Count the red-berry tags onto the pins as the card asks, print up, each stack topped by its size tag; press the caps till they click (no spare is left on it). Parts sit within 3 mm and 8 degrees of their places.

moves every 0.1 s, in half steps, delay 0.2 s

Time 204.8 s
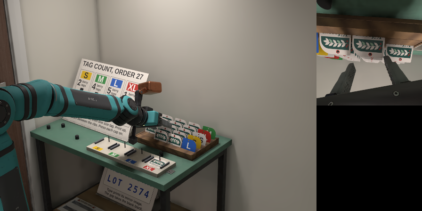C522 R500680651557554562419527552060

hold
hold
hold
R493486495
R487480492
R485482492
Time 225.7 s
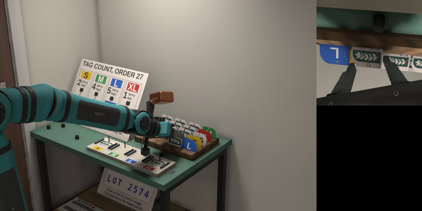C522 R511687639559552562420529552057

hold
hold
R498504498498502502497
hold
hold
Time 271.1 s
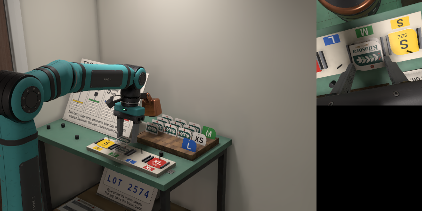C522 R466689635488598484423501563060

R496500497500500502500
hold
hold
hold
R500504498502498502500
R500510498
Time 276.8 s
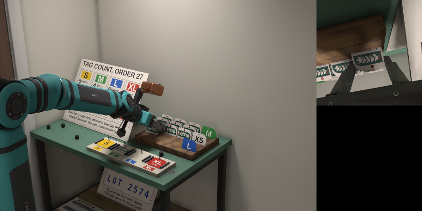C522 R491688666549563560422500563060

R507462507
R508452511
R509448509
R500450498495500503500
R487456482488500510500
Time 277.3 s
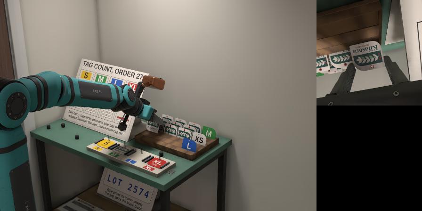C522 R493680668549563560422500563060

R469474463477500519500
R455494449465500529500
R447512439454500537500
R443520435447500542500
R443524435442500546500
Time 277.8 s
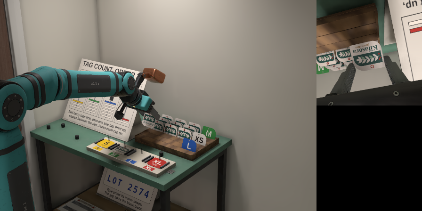C522 R487676660539579548422500563060

R443524435440500547500
R444524433440500549500
R444526433440500549500
R444526433445502544500
R445526435452502539500
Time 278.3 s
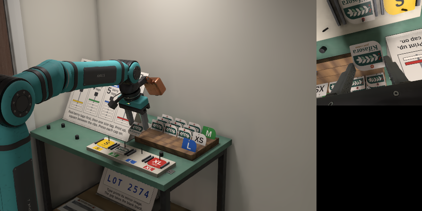C522 R476682647509599510422500563060

R451528440463500529500
R459528449475500520500
R471524463486500512500
R483518477
R492510487
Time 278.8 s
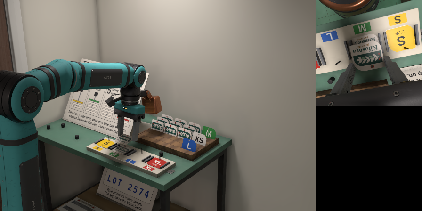C522 R466688636489598486422500563060

hold
hold
R498498498
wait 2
R498504498500500502500
R498508498499498504500
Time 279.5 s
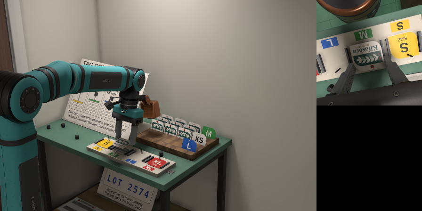C522 R465690635488598485423500563060

R498514498
R498514498
R498510498
R500506498500500500507
R500502498
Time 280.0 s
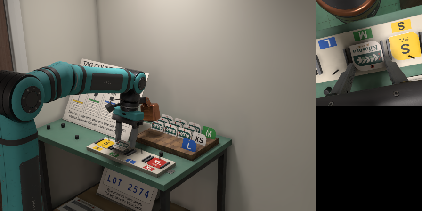C522 R465692635486598484422499563060

hold
hold
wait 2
R516488502502500498500
R535478509505500495500
R562472520516500488500
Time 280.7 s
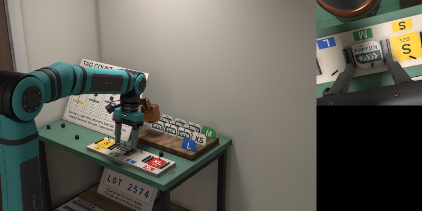C522 R465693635486598484422499563067

R583470529526500478500
R598472533539500470500
R605474538547500461500
R607476539553500458500
R603476538556502454500
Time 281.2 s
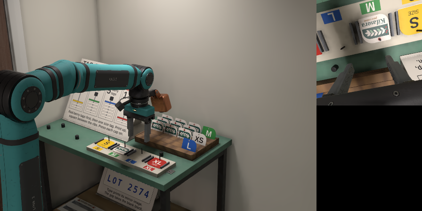C522 R482688641501600503422499563067

R601476538556502454500
R599476538556502452500
R603474538556500454500
R605474538554500454500
R608476537549500459500
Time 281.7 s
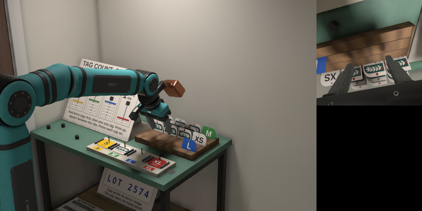C522 R503683649531586540422499563067

R604478534542502466500
R591486528528502476500
R574492521517502484500
R550498514
R531502509
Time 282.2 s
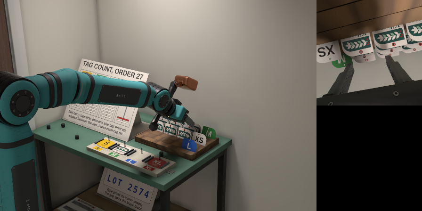C522 R523680657548565559422500563067

R516502502
hold
hold
R500498500
hold
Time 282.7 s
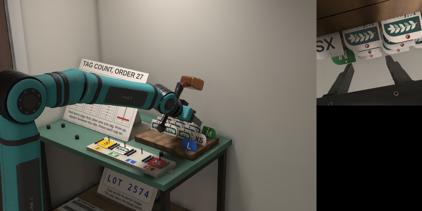C522 R528680658549563560422500563067

hold
hold
R498510498
R500524498
R503528494
R508526489502500500500
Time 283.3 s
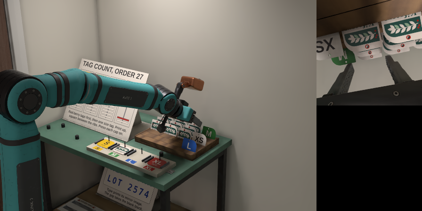C522 R528682658549563560422500563067

R506522487
R502520486
R500514490
R499508494500500500497
hold
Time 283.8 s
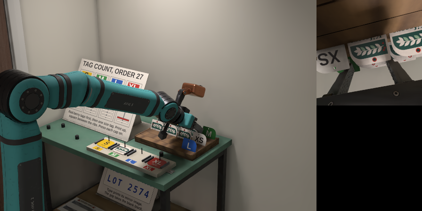C522 R529687656549563561422499563067

R498500498500500500497
hold
R498496498500500500497
hold
R500496498500500500497
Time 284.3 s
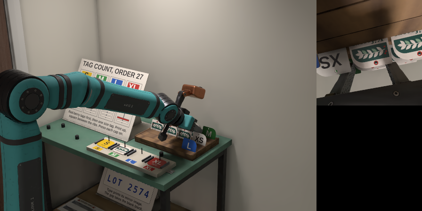C522 R529688656549563561422499563060

hold
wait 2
R500492500
R502484502
R503472507
R507462509
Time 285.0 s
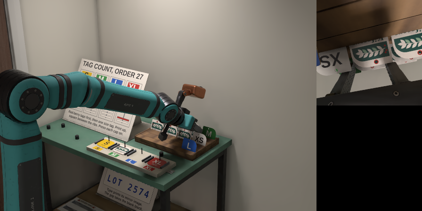C522 R529687656549563561422499563060

R508452511
R506446511
R491446507498500502500
R468446499493500505500
R435458486484500512500
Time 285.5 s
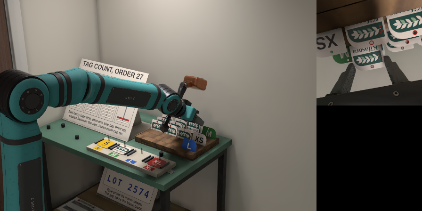C522 R530678658548563560422499563060

R407468474475500520500
R386484462461500530500
R379496455452500537500
R378504453447500542500
R378508453444500546500
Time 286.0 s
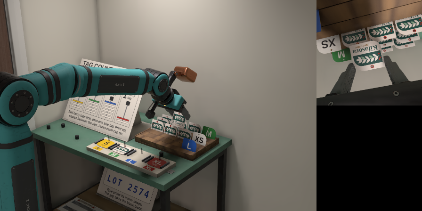C522 R512673653537580546422500563060

R378512451442500546500
R378516451442500548500
R376522449442500546500
R374528448445500544500
R380538451452500539500
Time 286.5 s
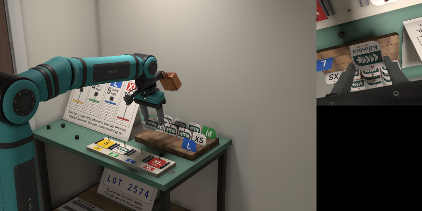C522 R487676643509599510422501563060

R391546457461500532500
R416552467474500522500
R441552477486500514500
R466542487
R483530493
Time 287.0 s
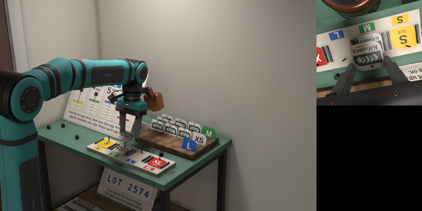C522 R467685635489598485422501563060

R492516497
hold
hold
hold
hold
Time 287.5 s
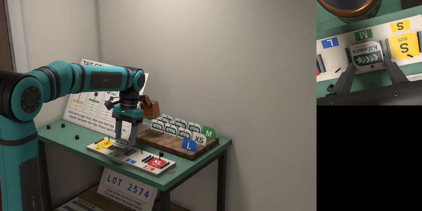C522 R465690635488598483422501563060

R498502498502500502500
R498506498
R498512498501500504500
R500514498502500502500
R500512498
R500506498500500500508
hold
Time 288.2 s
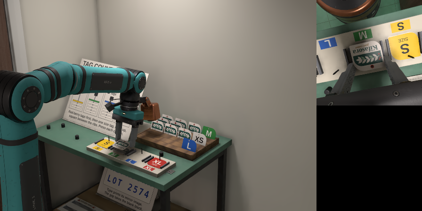C522 R465692635486598484422499563060

hold
hold
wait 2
R516488500502500498500
R536478503505502497500
R565468510513504494500
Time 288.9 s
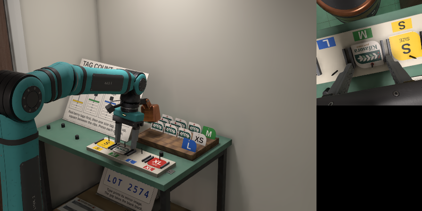C522 R465693635486598484422499563068

R591466516522506487500
R612466523534508479500
R624466525543510472500
R625468527549512469500
R623468527554512466500
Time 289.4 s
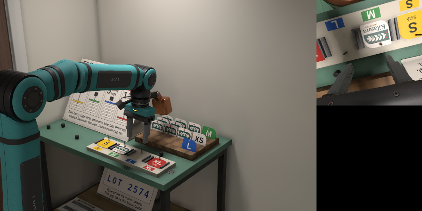C522 R481687638493600498425496566068

R621470529556512464500
R621470529558514464500
R621472527558514464500
R623472527558514464500
R627472528556514466500
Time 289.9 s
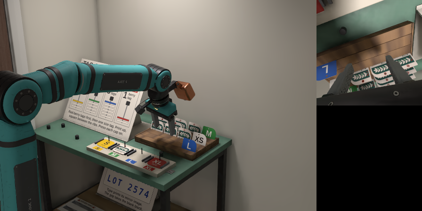C522 R507681645517592535429487569068

R632474526552514467500
R630480524545512472500
R620488522534510477500
R601498517523506485500
R576508516511504492500
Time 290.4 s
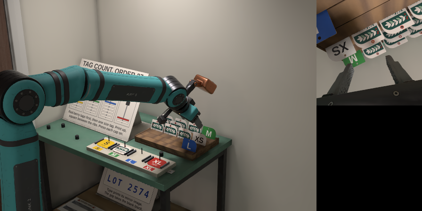C522 R533677651538569562431477568068

R549512510
R527514508
hold
hold
hold
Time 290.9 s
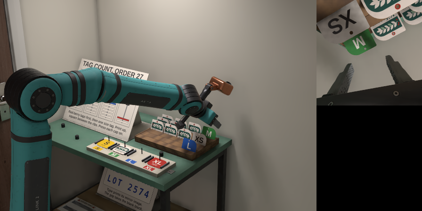C522 R546679654542562566431475568068

hold
R496514497500500498500
R494528497
R494538497
R494536497
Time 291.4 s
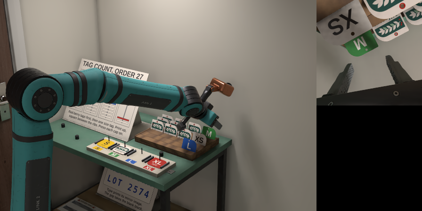C522 R546681653543562566431476568068

R494526497
R495518495
hold
R498502498500500500497
hold
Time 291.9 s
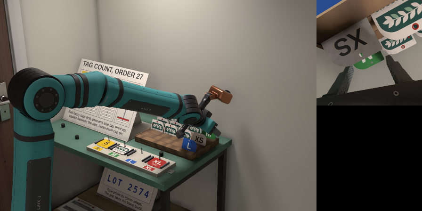C522 R545687653543562566431476568068

R498498500500502500497
hold
R498496498500500500497
hold
R498496498500500500497
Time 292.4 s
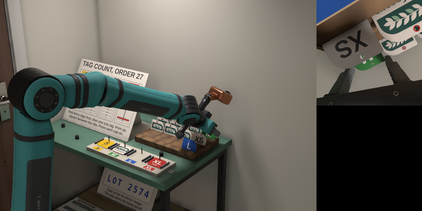C522 R545687653543562566431476568064

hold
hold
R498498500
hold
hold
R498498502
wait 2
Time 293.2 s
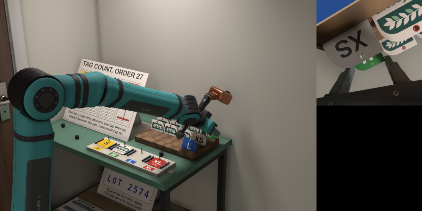C522 R545687653543562566431476568064

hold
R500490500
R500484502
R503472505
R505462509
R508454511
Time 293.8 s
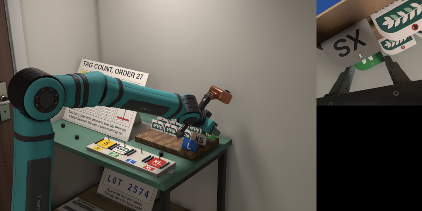C522 R545686654543562566431476568064

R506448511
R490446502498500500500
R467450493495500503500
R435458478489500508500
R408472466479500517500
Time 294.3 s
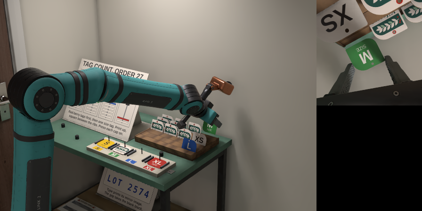C522 R546677655543562565431476568064

R385482456470500526500
R374492450461500532500
R370500450454500535500
R370506450450500539497
R372510452447500540500
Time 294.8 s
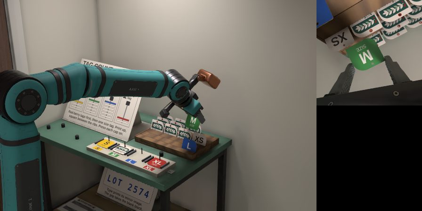C522 R525672648533579553434479572063

R371512456447500542500
R371514458447500542500
R366518461449500543500
R361524467451500541500
R361532473453498539500
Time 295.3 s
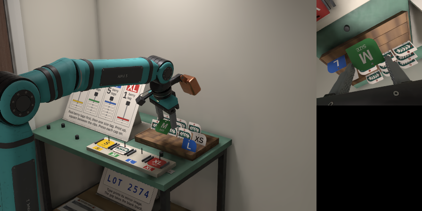C522 R499675639508598520439488579063

R369540482461498532500
R382546490470498526500
R407548498481500517500
R433544502
R459536504
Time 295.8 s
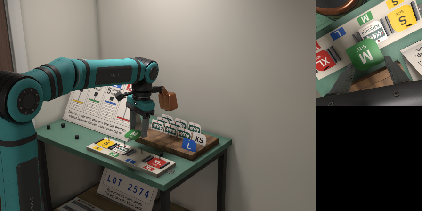C522 R473683635485599492441498581063

R479526503
R490514500
hold
hold
hold
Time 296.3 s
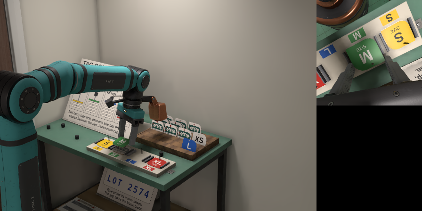C522 R466689635482598489441498581063

hold
hold
R500498498
R501498496
hold
hold
R500498498
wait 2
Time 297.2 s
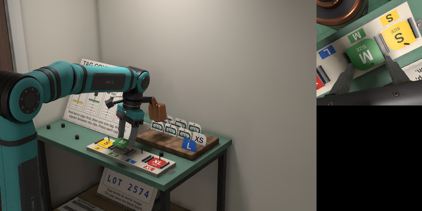C522 R466689635482598490441498581063

R500504498496500501500
R500512498494502501500
R500516498494502501500
R498516498
R498510498
R500506498500500500510
R500502498
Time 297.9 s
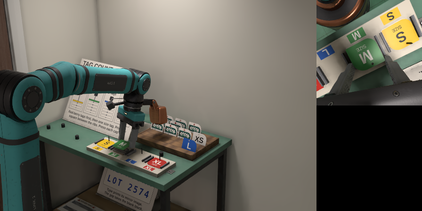C522 R466692635481597487442500581063

hold
hold
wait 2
R513488506503498496500
R528478516505498493497
R550470532515496484500
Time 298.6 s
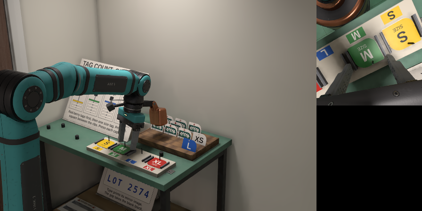C522 R466693635481597487442500581073

R566470543524492473496
R578472548536490463500
R581474551543488456500
R581476553546486450500
R579476553548486449500
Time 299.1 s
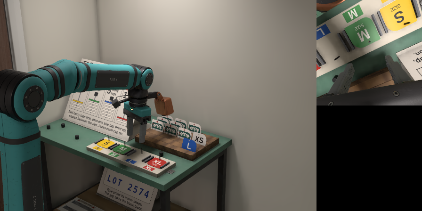C522 R478688643497600501438498578066

R577476552549486447500
R577476550549486447500
R577474552549486447500
R579474555548484449500
R579474555543486454500
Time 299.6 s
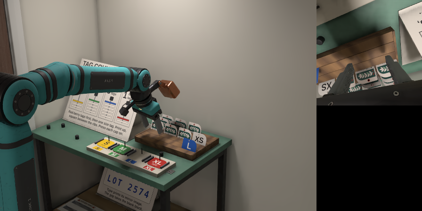C522 R495684654530589534429497571066

R577478550539488459500
R570484545529492472500
R559492537517496482500
R542498527509498491500
R526502516
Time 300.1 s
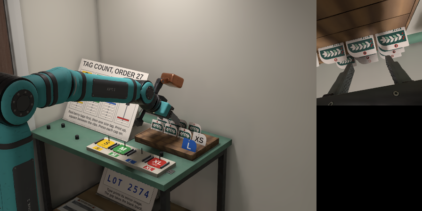C522 R510680665548566558423499564066

R513502508
hold
hold
hold
R500510498
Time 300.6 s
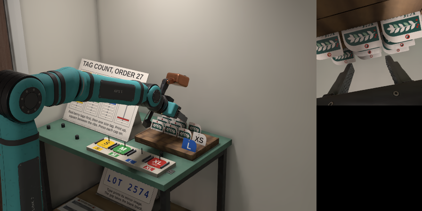C522 R515681668549563560423500563066

R500522498500500498500
R503528492
R506526489
R506522485
R502520486
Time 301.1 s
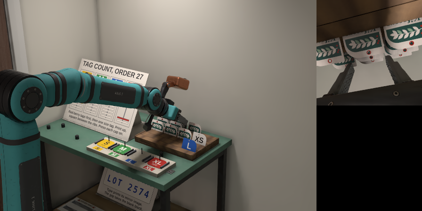C522 R515685668549563560423500563066

R500514490
R499508494500500500497
hold
R500498498500500500497
hold
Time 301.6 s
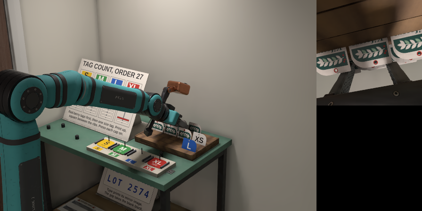C522 R516688666549563560423500563063

R498496498500500500497
hold
hold
R498498498500500500497
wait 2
R500490500
R502482502
R505472505
R507462507
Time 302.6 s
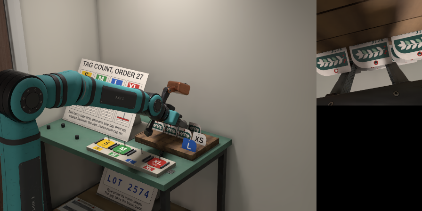C522 R516687666549563560422500563060

R511454510
R508446511
R502442502497500504500
R490438488493500507500
R470448461484500514500
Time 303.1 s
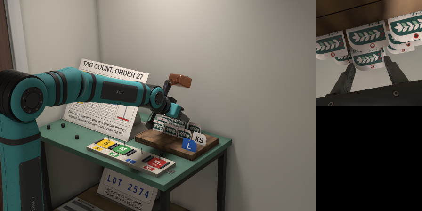C522 R518679668549563560423500563060

R451460438472500522500
R437480420461500530500
R430492412454500537500
R427504410449500543500
R427510410447500544500
